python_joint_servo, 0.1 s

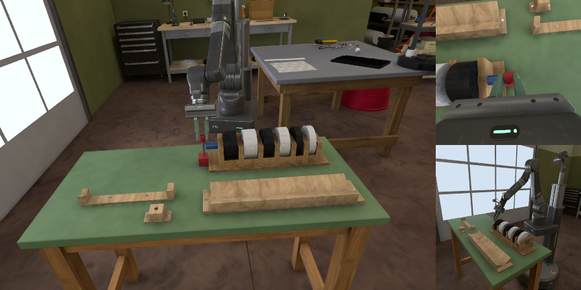R joints -2 27 103 15 22 -25, 552 -25 116, 47 11 -87, 25 -97 1, 21. Torso joints 409. Base. Camera 1356 231 580, -83 -21 -51, -21 98 -5
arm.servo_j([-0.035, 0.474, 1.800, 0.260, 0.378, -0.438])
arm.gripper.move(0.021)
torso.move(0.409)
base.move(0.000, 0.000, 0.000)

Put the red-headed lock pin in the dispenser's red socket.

arm.servo_j([-0.036, 0.477, 1.802, 0.262, 0.373, -0.440])
arm.gripper.move(0.000)
